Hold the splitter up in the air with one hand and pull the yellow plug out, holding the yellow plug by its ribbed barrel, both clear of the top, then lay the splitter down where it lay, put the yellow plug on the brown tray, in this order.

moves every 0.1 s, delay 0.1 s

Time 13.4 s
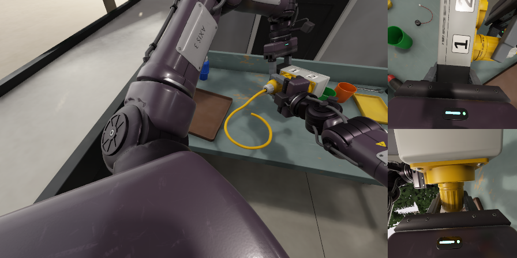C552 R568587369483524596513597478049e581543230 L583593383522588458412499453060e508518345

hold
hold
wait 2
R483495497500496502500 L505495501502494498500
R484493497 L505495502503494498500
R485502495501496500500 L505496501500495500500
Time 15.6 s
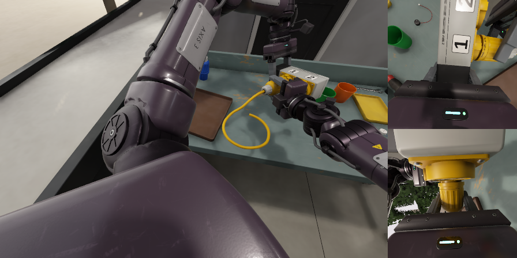C552 R567588368482523596515597480049e581544230 L583594383522588458412499453060e508518345

R484498496499497502500 L504493501500495499500
R485509494500496498500 L504496500498496500500
R485503495500497500500 L505496501500495499500
R485492497498498504500 L505494502503494498500
R485498496499497502500 L504493501500494499500
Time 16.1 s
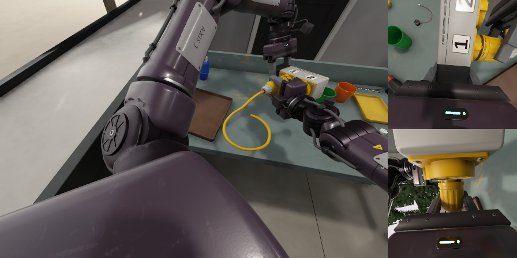C552 R567588368483523596514597479049e581544230 L582593383522588458412499453060e508518345

R485509494500497498500 L504496500498495501500
R485503495500498500500 L505497501500495499500
R484492497498498504500 L505494502503494498500
R484498496499497502500 L504493501501495499500
R485509494500496498500 L504496500498496500500
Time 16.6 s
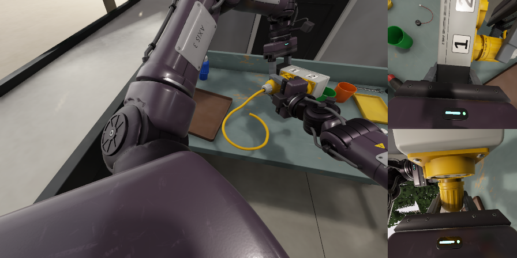C552 R567587368483523596512597479049e581543230 L582593383522588458412499453060e508518345

R485503495499497500500 L505497501500495499500
R484492497498498504500 L505494502503494498500
R484498496499497502500 L504493501501495499500
R485509494500496498500 L504496500498496500500
R485503495499497500500 L505497501500495499500
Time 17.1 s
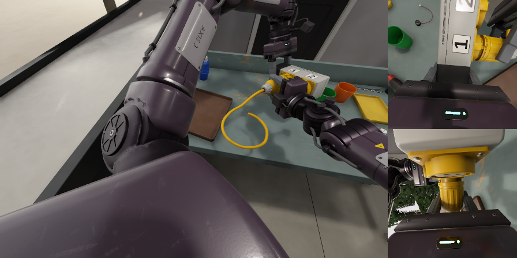C552 R567587368483523596513597479049e582543230 L583593383522588458412499453060e508518345

R484492497498498504500 L505494502503494498500
R484498496499497502500 L504493501501495499500
R485509494500496498500 L504496500498496501500
R485503495499497500500 L505497501500495499500
R485492497498498504500 L505494502503494498500
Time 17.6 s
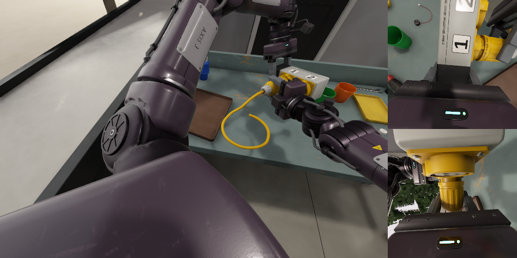C552 R566588368482523596515597480049e582544230 L583594383521588457412499453060e509519345

R484498496499497501500 L504493501501495499500
R485509494500497498500 L504496500498496500500
R485503495499497500500 L504497501500495499500
R485492497498498504500 L505494502503494498500
R485498496499497502500 L504493501501495499500
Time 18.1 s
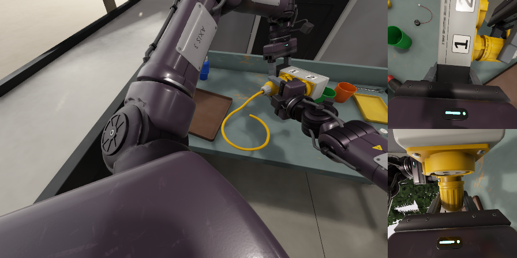C552 R566587368482523596514597479049e581543230 L582593383522588457412499453060e508518345

R486509494500497498500 L504496500498495500500
R485503495499497500500 L504497501500495499500
R484492497498498504500 L505494502503494498500
R485498496499498502500 L504493501501495499500
R486509494500497498500 L504496500498496501500
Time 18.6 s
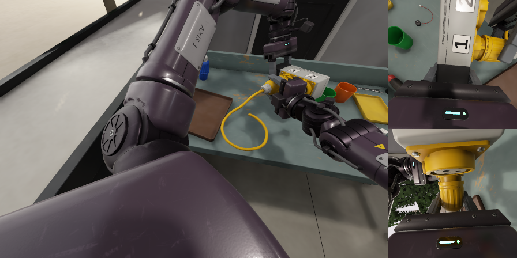C552 R566587367482523596512597479049e582543229 L582593383522588458412500453060e507518345

R486503495499497500500 L505497501500495499500
R485492497498498504500 L505494502503494498500
R484498496499497501500 L504493502501495499500
R485509494500497498500 L503496500498496500500
R485503495499497500500 L504497501500495499500
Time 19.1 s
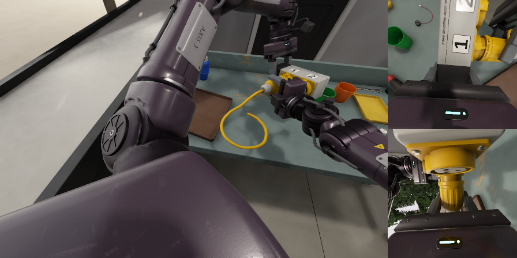C552 R565587368482523596514597479049e582543230 L583593383522588457412499453060e508518345

R485492497498498504500 L505494502503494498500
R485499496499498502500 L505493501501495499500
R486510494500497498500 L504496500498496501500
R486508494 L504496501498495500500
R485500496498497502500 L504494501500495499500
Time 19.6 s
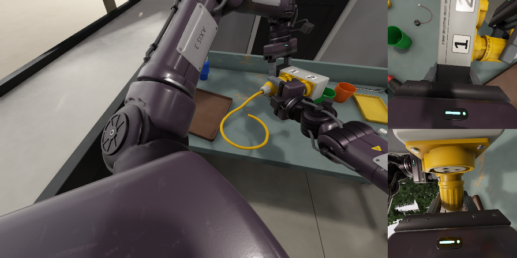C552 R565588367482522596515597480049e582543230 L583594383522588457412499453060e509519345

R484497496 L504492501501495499500
hold
hold
hold
hold
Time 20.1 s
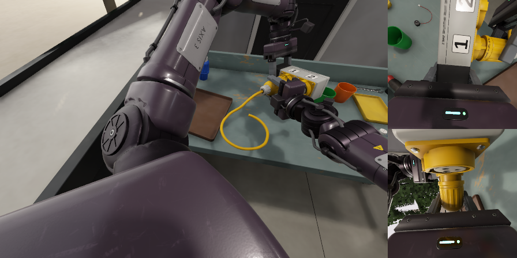C552 R565587367482523596514597479048e582543229 L582593383521588457412499453060e508518345

hold
hold
R484495497499498503500 L505495502503494498500
R483493497499498504500 L505495502504494497500
R484502496500497501500 L504496501501495499500
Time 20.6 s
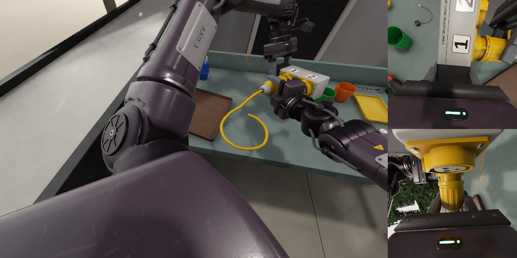C552 R565587367482523596512597479048e582543229 L582593383522588458412499453060e508518345

R485511494501497498500 L505498501498495500500
R485503495499497500500 L505497501500495499500
R483492497498498504500 L505493502503494498500
R484498495499497502500 L504493501500495499500
R485509493500496498500 L504496500498495500500
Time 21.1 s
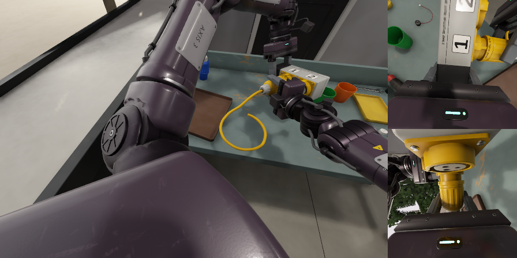C552 R565587367483522596512597480049e582543229 L582593383522588458412499453060e508518345

R485503496499497500500 L505496501500495499500
R483492497498498504500 L505494502503494498500
R484499495499498502500 L504494501501495499500
R485510494500496498500 L504496500498495500500
R485503495499497500500 L505496502500495499500
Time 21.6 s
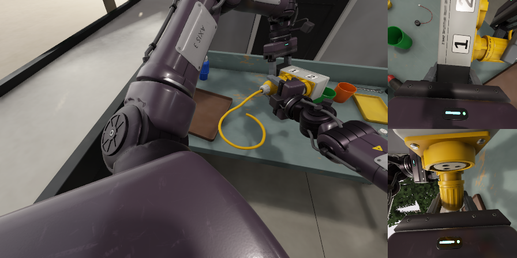C552 R564587367483522596513597480049e582543229 L582593383522588458412499453060e508518345

R484492497498498504500 L505494502503494498500
R484499496499497502500 L504493501501495499500
R484509494500496498500 L504496500498496501500
R485503495499497500500 L505496501500495499500
R484492497498498504500 L506494502503494497500
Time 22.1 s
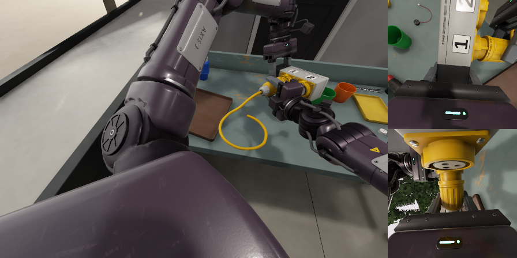C552 R564588367482522596515597481048e582543229 L582594383521588457412499453060e509518345

R484498495498497502500 L504493501500495499500
R484509494500496498500 L503496500497495501500
R486503496500497500500 L505496501501495499500
R485492497498499505500 L506494502504494497500
R486498495498498502500 L504493500500495499500
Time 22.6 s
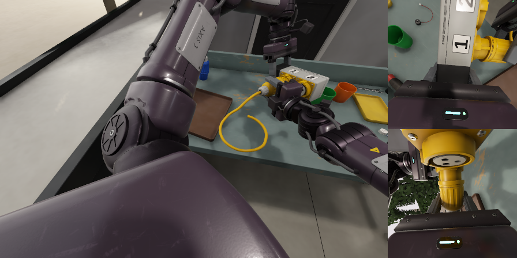C552 R563587367482522596513597480049e582543229 L583593383523588459412500452060e508518345

R487509494500496497500 L502496499497497501500
R488503496500497500500 L504497500500496499500
R489492499498500505500 L504495500503496498500
R497496498499500501500 L499495498499499499500
R499508495501498496500 L498497496495501501500
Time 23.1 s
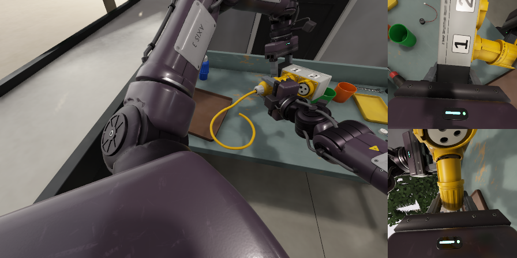C552 R560587366481523595511597479049e582542229 L584592384524589461414501449060e507517345

R500502498501499499500 L499499498499500500500
R499488501499501504500 L500498498503499498500
R498495498500501501500 L498496497500500499500
R499508495501499496500 L497496496495501501500
R499501497500500499500 L499498498499500500500
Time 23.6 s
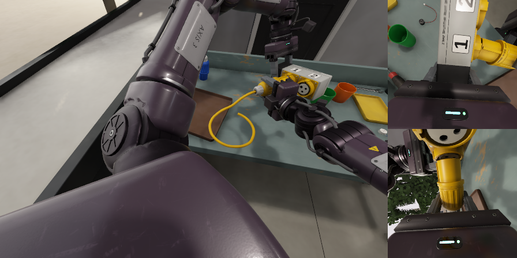C552 R560588366480523595513597479048e582542229 L584592384524588459414500449060e508518345

R499487501499501504500 L500499499504499498500
R498496498500500501500 L498496498500500499500
R499511495501499496500 L497496496495501501500
R499507496501499498500 L499498497497501500500
R499494499500500502500 L500498499501500499500
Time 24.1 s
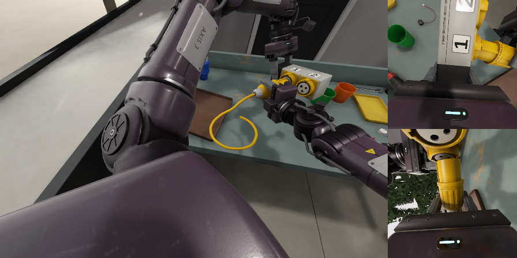C552 R560590365480523595515597480048e582543229 L584593383523588458414498449060e509519345

R498492499
hold
hold
R500498498 L499498498
hold
